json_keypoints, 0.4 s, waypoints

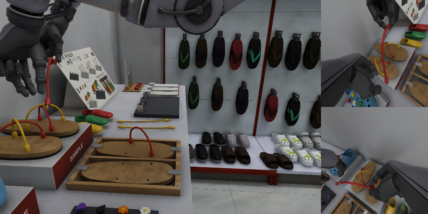R 689 7 295, -32 47 -82, 94 7 -33, 0, tips 15 35 124, 21 56 125, 5 45 63, -12 43 56, -28 40 51. L 674 178 255, -17 18 -97, -83 50 23, 27, tips 15 -26 124, 22 -68 125, 5 -68 125, -11 -40 66, -27 -37 60. Base. Camera 420 692 390, -5 -94 -34, -100 6 0
{"right": {"points": [728.0, -48.9, 393.4, 679.8, 6.6, 298.1, 698.6, 8.0, 291.5], "thumb": [14.8, 35.2, 124.1], "index": [21.2, 55.7, 125.4], "middle": [5.0, 44.7, 63.0], "ring": [-11.7, 42.6, 55.9], "little": [-27.7, 39.9, 51.4]}, "left": {"points": [693.6, 156.6, 371.3, 654.1, 190.0, 260.4, 693.4, 166.2, 249.3], "thumb": [14.7, -25.6, 124.2], "index": [22.3, -67.8, 125.1], "middle": [5.0, -68.0, 125.3], "ring": [-11.3, -40.2, 65.9], "little": [-27.0, -37.3, 59.8]}, "base": [0.0, 0.0, 0.000]}

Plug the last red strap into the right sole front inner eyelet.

{"right": {"points": [727.8, -49.0, 393.2, 679.5, 6.7, 298.0, 698.3, 8.1, 291.4], "thumb": [19.8, 53.4, 117.3], "index": [19.2, 38.6, 117.5], "middle": [5.0, 44.7, 62.9], "ring": [-11.6, 42.6, 55.8], "little": [-27.5, 39.9, 51.3]}, "left": {"points": [693.4, 156.4, 371.1, 653.9, 190.0, 260.3, 693.3, 166.2, 249.2], "thumb": [14.6, -25.7, 124.1], "index": [22.2, -68.0, 125.1], "middle": [5.0, -67.7, 125.0], "ring": [-11.4, -40.1, 65.8], "little": [-27.3, -37.5, 59.4]}, "base": [-8.4, -99.0, -0.172]}
